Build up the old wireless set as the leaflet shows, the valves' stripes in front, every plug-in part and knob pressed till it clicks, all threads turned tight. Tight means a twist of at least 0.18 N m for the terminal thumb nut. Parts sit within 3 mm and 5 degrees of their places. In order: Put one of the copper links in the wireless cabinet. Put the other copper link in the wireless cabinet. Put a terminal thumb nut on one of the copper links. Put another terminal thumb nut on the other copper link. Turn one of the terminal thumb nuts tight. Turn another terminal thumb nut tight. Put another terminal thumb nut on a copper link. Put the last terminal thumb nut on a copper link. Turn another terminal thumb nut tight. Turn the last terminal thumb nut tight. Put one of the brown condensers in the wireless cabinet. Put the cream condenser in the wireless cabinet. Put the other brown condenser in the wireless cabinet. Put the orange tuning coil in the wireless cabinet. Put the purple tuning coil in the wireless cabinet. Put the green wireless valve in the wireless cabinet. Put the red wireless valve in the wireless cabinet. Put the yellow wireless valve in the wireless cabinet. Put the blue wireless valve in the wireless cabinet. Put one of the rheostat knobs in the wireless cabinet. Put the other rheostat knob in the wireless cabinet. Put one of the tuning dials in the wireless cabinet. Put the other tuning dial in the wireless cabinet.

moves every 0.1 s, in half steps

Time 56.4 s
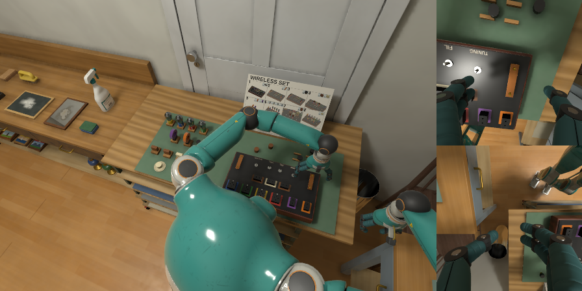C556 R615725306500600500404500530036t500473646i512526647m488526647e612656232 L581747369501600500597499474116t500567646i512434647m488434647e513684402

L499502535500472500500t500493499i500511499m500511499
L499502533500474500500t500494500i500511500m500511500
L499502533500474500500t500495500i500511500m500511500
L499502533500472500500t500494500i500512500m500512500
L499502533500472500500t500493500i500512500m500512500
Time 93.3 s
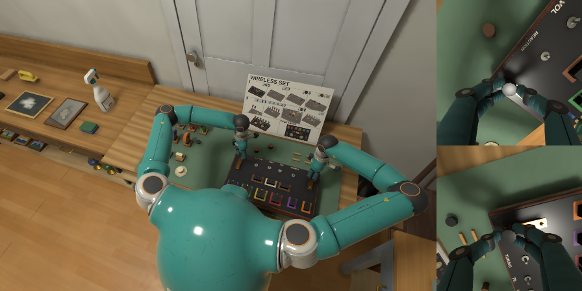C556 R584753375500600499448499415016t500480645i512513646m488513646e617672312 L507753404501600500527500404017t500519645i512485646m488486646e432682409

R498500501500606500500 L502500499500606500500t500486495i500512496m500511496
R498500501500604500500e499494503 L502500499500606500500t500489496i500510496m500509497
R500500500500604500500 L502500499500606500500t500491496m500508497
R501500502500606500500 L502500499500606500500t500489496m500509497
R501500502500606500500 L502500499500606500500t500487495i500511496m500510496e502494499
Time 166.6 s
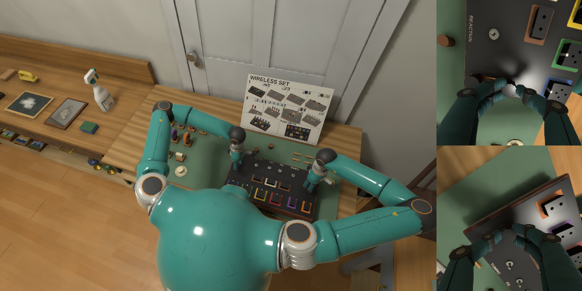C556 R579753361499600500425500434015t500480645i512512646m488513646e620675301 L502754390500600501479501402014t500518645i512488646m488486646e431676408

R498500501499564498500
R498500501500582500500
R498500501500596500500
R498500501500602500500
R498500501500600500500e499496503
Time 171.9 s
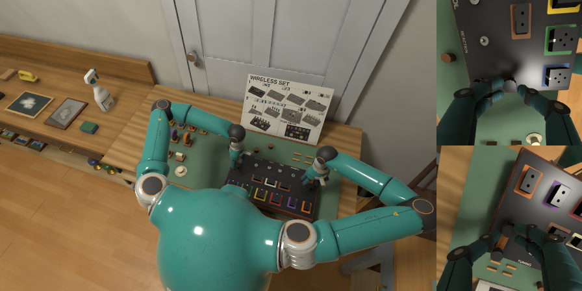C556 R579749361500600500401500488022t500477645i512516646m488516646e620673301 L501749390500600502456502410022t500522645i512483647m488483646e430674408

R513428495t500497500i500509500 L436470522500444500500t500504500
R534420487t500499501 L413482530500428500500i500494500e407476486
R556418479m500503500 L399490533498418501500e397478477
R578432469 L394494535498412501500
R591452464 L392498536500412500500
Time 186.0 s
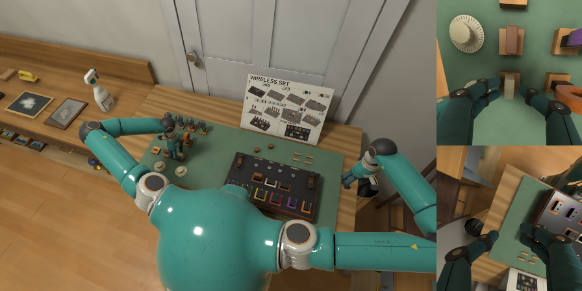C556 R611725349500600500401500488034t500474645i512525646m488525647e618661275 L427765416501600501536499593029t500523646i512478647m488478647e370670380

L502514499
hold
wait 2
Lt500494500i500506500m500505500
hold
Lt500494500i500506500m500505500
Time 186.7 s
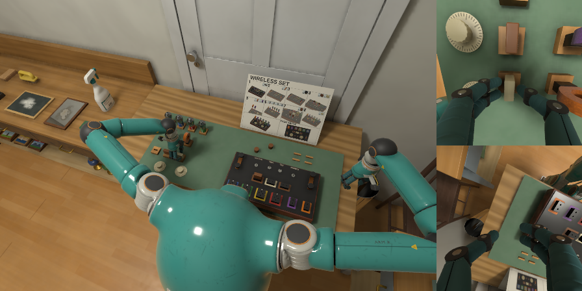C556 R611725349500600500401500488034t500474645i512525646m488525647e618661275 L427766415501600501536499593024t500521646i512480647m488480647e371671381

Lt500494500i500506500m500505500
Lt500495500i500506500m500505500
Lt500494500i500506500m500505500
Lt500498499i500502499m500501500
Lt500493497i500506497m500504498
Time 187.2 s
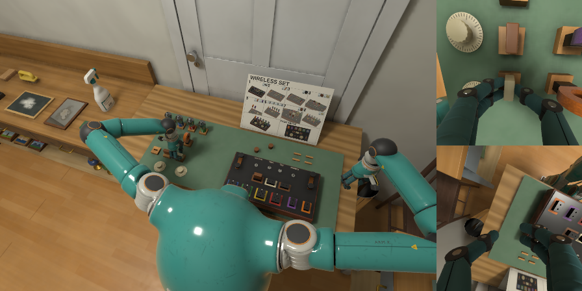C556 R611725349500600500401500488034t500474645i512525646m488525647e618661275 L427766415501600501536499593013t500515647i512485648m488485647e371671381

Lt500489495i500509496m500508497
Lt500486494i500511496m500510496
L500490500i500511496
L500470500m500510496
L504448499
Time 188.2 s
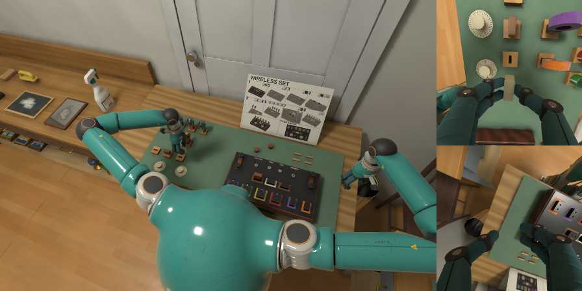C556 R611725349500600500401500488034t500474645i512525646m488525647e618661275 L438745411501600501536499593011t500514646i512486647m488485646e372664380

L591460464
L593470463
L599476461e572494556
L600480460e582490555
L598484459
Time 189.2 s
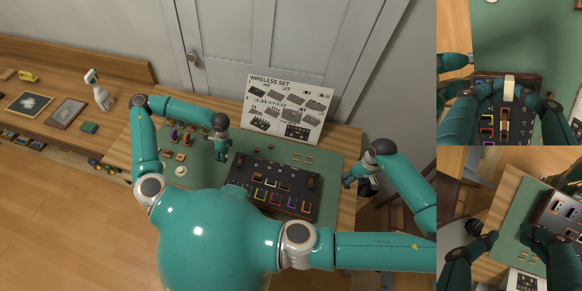C556 R611725349500600500401500488034t500474645i512525646m488525647e618661275 L487734390500600501536499593011t500514646i512486647m488485646e417662405

L600498458500500500500
L600498458
L598502459
L599504461
L599508461
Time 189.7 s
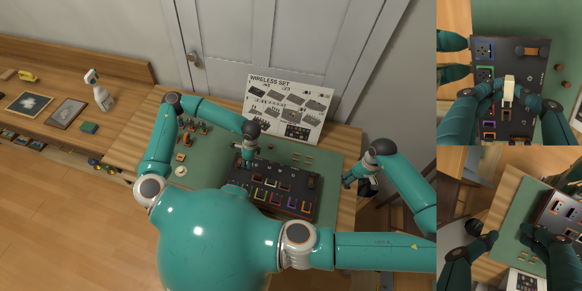C556 R611725349500600500401500488034t500474645i512525646m488525647e618661275 L516734378500600500536500593011t500514646i512486647m488485646e447662404

L596516460
L587526463
L574538470
L551544481
L524546491
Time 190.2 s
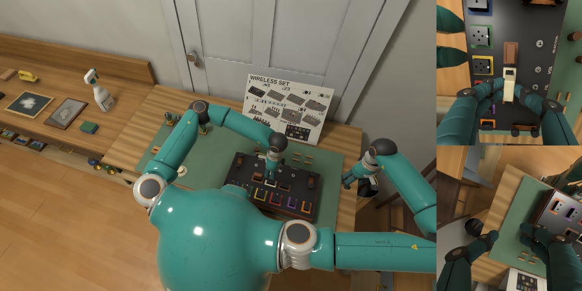C556 R611725349500600500401500488034t500474645i512525646m488525647e618661275 L538742369500600500536500593011t500514646i512486647m488485646e469669397

L507536497
L502518499
hold
hold
hold
L499502503498496501500
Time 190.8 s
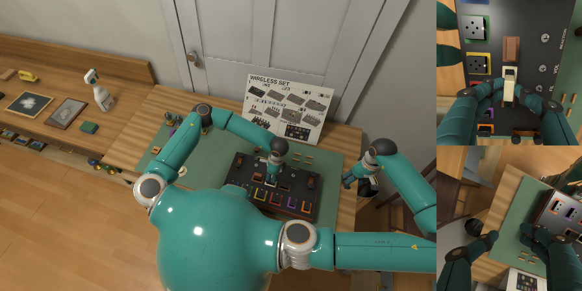C556 R611725349500600500401500488034t500474645i512525646m488525647e618661275 L539747369500600500536499593011t500514646i512486647m488485646e471671397

L499506503496494500500
L501508502
L500510500
L500510500
L500510500
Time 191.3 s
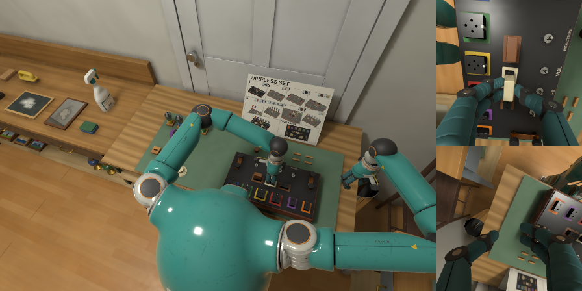C556 R611725349500600500401500488034t500474645i512525646m488525647e618661275 L539749369501600498533501594011t500514646i512486647m488485646e470673398

L500510500
L500510500
L500506500
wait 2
L500500500
Lt500484492i500514494m500512495
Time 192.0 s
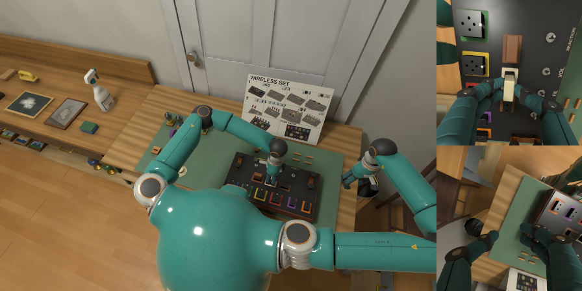C556 R611725349500600500401500488034t500474645i512525646m488525647e618661275 L539751369501600498533501594011t500514646i512486647m488485646e470674398

L500504500t500475486i500521490m500520491
L500508500t500470483i500525488m500523489
L500510500t500471483m500524489
L500510500
L500514500i500525488
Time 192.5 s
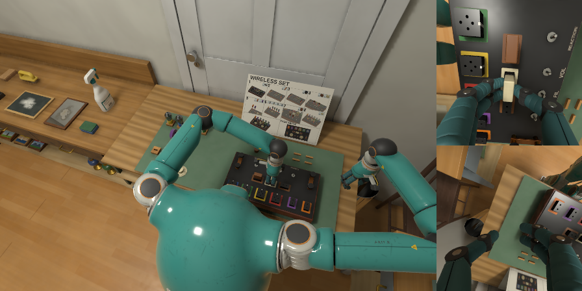C556 R610725349500600500401500488034t500474645i512525646m488525647e618661275 L539752369501600498533501594009t500512645i512486647m488486646e470675398

L500516500
L500520500
L500524500
L500526500
L500528500501500502500
L500500500
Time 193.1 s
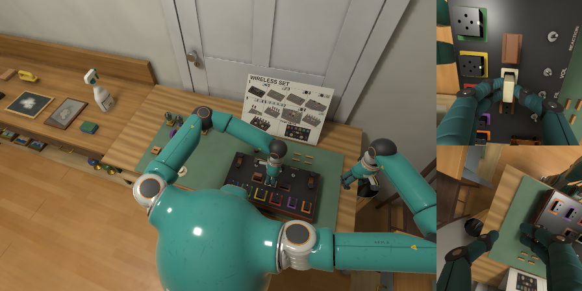C556 R610725349500600500401500488034t500474645i512525646m488525647e618661275 L539752369501600498533501594009t500512644i512486646m488486646e471675398

hold
L501502502500500500500
L500502500
R500500500
hold
L500502500t500484493i500513495m500512495
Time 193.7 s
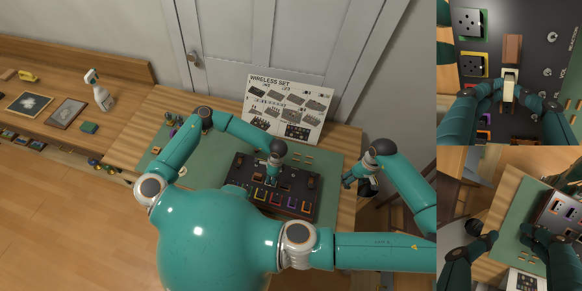C556 R611725349500600500401500488034t500474645i512525646m488525647e618661275 L539752369500600498533501594010t500513645i512486646m488486646e471675398

Lt500501500i500501500m500501500
L500500500t500502500i500499500m500499500
Lt500502500i500498500m500498500
L500490500t500503500i500496500m500496500
L500470500t500507500i500493500m500493500
L483458506t500508500
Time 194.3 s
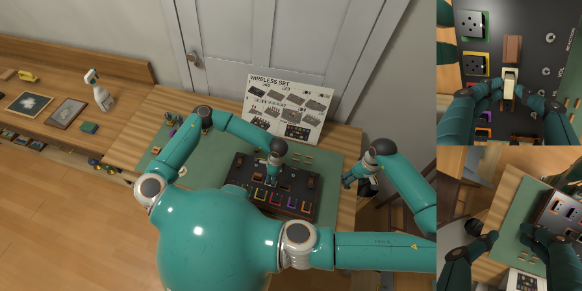C556 R611725349500600500401500488034t500474645i512525646m488525647e618661275 L539749369500600498533501594020t500518645i512482647m488481646e470673398

L455462517t500505500m500496500
L428470529m500499500
L410482538t500501500
L398492542
L396498541501502502500
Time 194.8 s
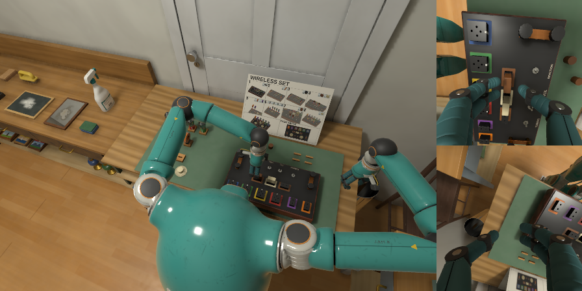C556 R611725349500600500401500488034t500474645i512525646m488525647e618661275 L519742377501600499533501594029t500523645i512478647m488477646e450668405

L394498542
L394500542
L394502542e388490497
L396502541
L397502543
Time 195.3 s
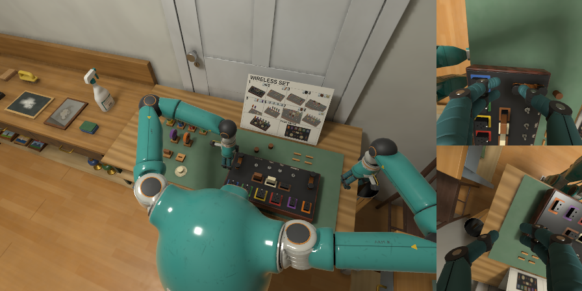C556 R611725349500600500401500488034t500474645i512525646m488525647e618661275 L491742389501600499534500594029t500524645i512478647m488478646e419666406

L396504541
L394504542
L396504541
L396506541e406490448
L396508541
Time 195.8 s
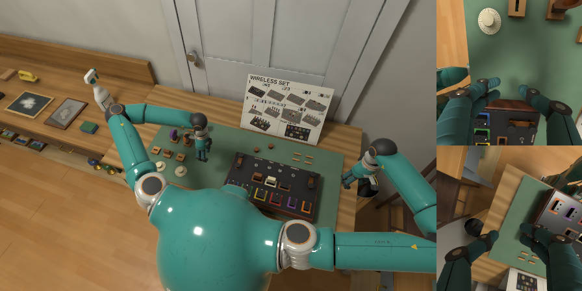C556 R611725349500600500401500488034t500474645i512525646m488525647e618661275 L462743400500600499534501594029t500524645i512478647m488478646e390665395

L396508543500502500500
L396510541
L396512541
L398514542503500501500
L398518542
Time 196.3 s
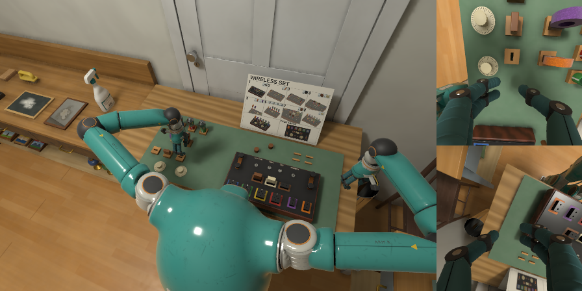C556 R611725349500600500401500488034t500474645i512525646m488525647e618661275 L434746412501600500535500594029t500524645i512478647m488478646e371664379

L398522540
L405530538
L420536532
L441542524
L465546515502500499500
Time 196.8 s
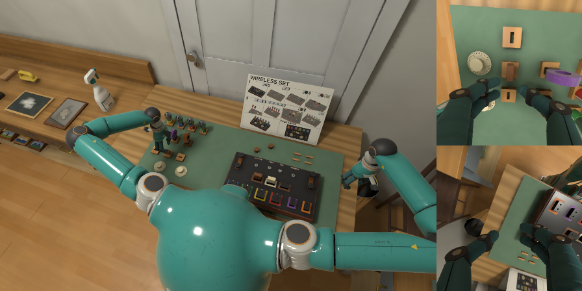C556 R611725349500600500401500488034t500474645i512525646m488525647e618661275 L412753421500600500535500594029t500524645i512478647m488478646e365665371

L486536507
L494516502
hold
L502500499
hold
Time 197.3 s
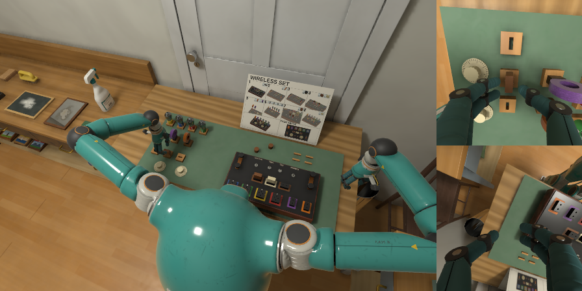C556 R611725349500600500401500488034t500474645i512525646m488525647e618661275 L409759422501600501535499594029t500524645i512478647m488478646e365666372

L502510499
L502524499
L500532500e508506516
L500528500
L500518500
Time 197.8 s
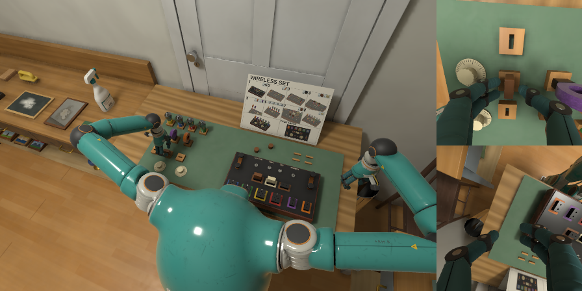C556 R611725349500600500401500488034t500474645i512525646m488525647e618661275 L410764422501600500535500594029t500524645i512478647m488478646e366667374

hold
L500502500
hold
hold
Lt500496500i500506500m500504500
hold
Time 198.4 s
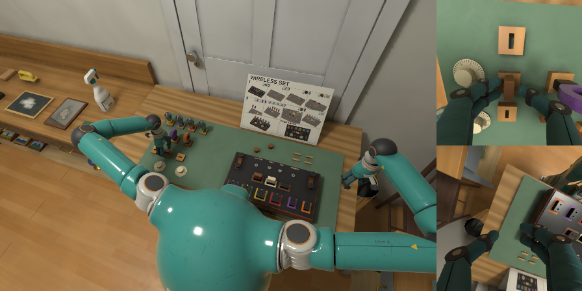C556 R611725349500600500401500488034t500474645i512525646m488525647e618661275 L410766422501600501535499594026t500522645i512480647m488479646e366668375

Lt500496500m500504500
Lt500496500i500506499m500504500
Lt500496500i500506500m500504500
Lt500496500m500504500
Lt500496500i500505500m500504500
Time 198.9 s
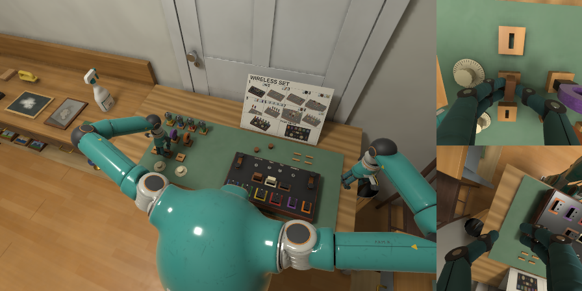C556 R611725349500600500401500488034t500474645i512525646m488525647e618661275 L410766422501600500535499594014t500517645i512487647m488485646e366668375

Lt500501500i500500499m500505500
Lt500498500i500503499m500501500
Lt500493497i500506497m500504498
Lt500487495i500510497m500506497
Lt500486494i500511496m500508496
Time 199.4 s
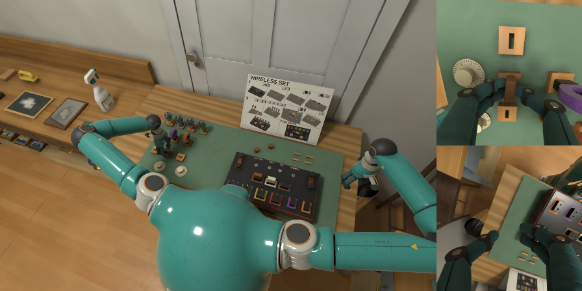C556 R611725349500600500401500488034t500474645i512525646m488525647e618661275 L410766422501600500535499594012t500516645i512488647m488486646e366668375

L500488500m500509497
L500468500t500488495
L507448497
L519430493
L539426483498502501500
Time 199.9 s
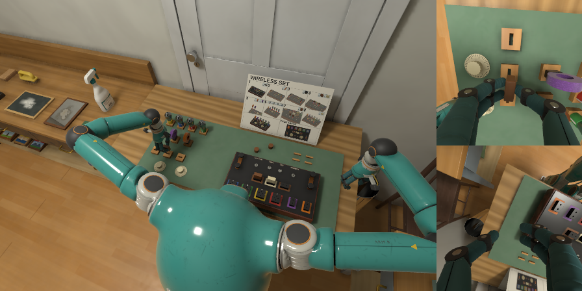C556 R611725349500600500401500488034t500474645i512525646m488525647e618661275 L411756422501600501535499594011t500515645i512488647m488486646e365665371

L565430474
L584442467
L593454463
L597464462
L602472460e545492552
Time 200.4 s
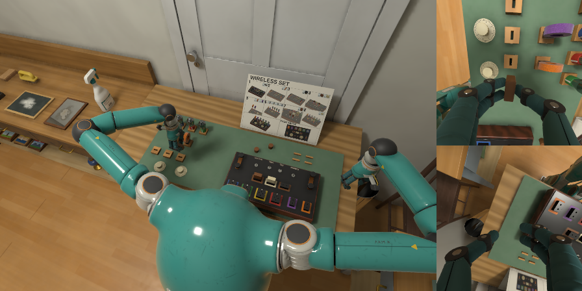C556 R611725349500600500401500488034t500474645i512525646m488525647e618661275 L436740411500600500536500593011t500515645i512488647m488486646e369663377

L604478459
L602480460
L602484460
L604486459
L604490459
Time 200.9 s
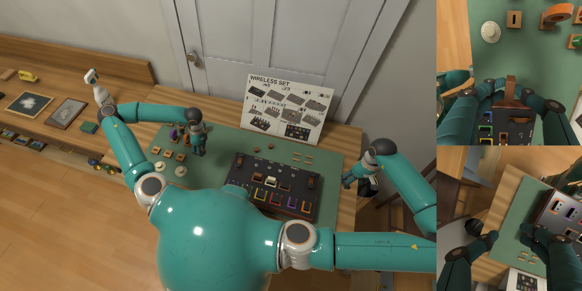C556 R611725349500600500401500488034t500474645i512525646m488525647e618661275 L461736401500600500536500593011t500515645i512488647m488486646e387662393

L605490461e601494552
L606492458500500500500e607492546
L604494459e610496536
L604494459e613498528
L604498459e614500519
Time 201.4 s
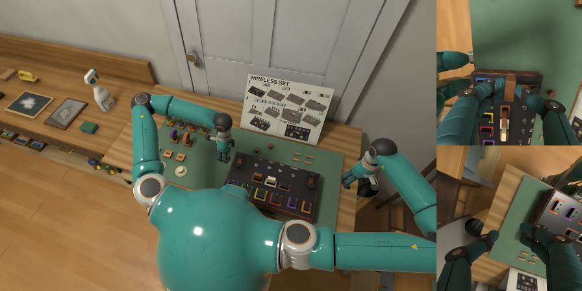C556 R611725349500600500401500488034t500474645i512525646m488525647e618661275 L492734388500600500536500593011t500515645i512488647m488486646e417661404

L604500459e615502510
L604496459e611498501
L605500456
L605500456
L602502460
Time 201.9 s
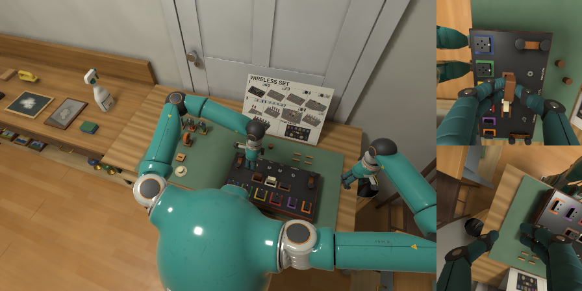C556 R611725349500600500401500488034t500474645i512525646m488525647e618661275 L517734378500600500536500593011t500515645i512488647m488486646e448662404

L602506460
L602510460
L604516459
L595524462
L582534467
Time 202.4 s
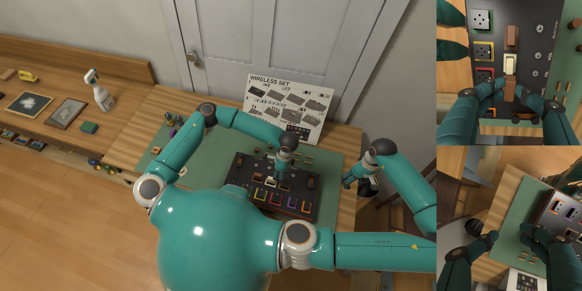C556 R611725349500600500401500488034t500474645i512525646m488525647e618661275 L547738366500600500536500593011t500515645i512488647m488486646e476666393

L556542479
L530548489
L511538496
hold
L501502502
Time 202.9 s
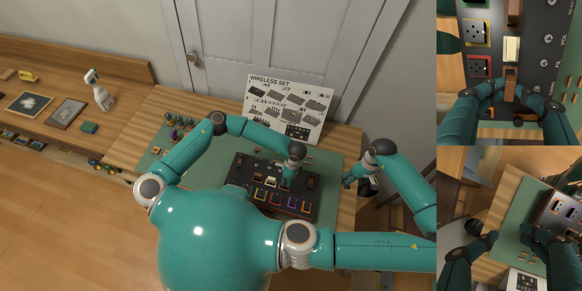C556 R611725349500600500401500488034t500474645i512525646m488525647e618661275 L553747363500600500536500593011t500515645i512488647m488486646e484673388

hold
hold
L498502501498496501500
L498504501496488501500
L500506500496488501500
L500510500496494501500
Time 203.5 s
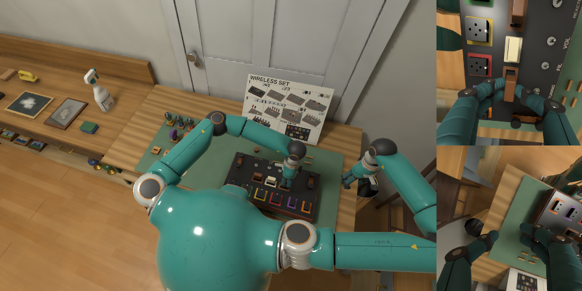C556 R611725349500600500401500488034t500474645i512525646m488525647e618661275 L553748364500600498530502595011t500515645i512488647m488486646e483674388

L500512500498498501500
L500510500
L500510500
L500510500
L500508500
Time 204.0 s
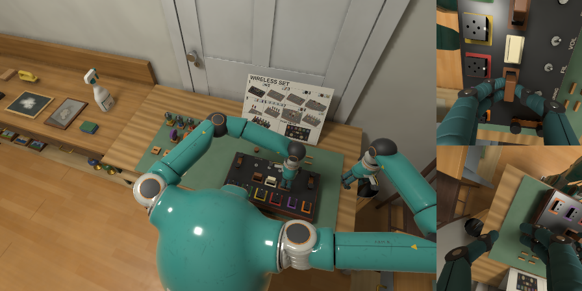C556 R611725349500600500401500488034t500474645i512525646m488525647e618661275 L553750363499600497529503596011t500515645i512488647m488486646e484675388

L500504500
L500502500
hold
hold
L500502500t500481491i500516493m500515493
L500506500t500472485i500523489m500522489
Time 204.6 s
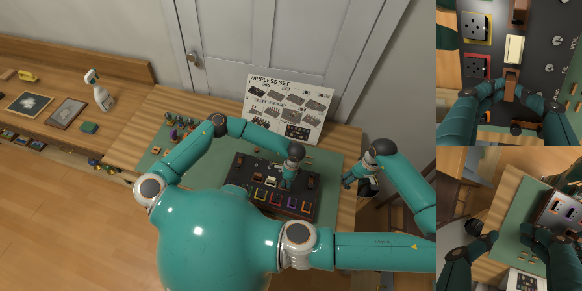C556 R611725349500600500401500488034t500474645i512525646m488525647e618661275 L553751363499600497529503596010t500515645i512488647m488487646e484676388

L500508500t500472484i500524488m500523488
L500510500t500472484
L500512500
L500516500
L500518500
L500522500
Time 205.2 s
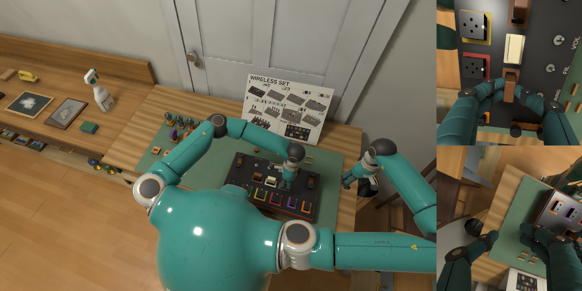C556 R610725349500600500401500488034t500474645i512525646m488525647e618661275 L553752363500600497529503596009t500514644i512488646m488487645e484677388

L500524500m500522490
L500528500
R503502501 L503500501
L500500500
hold
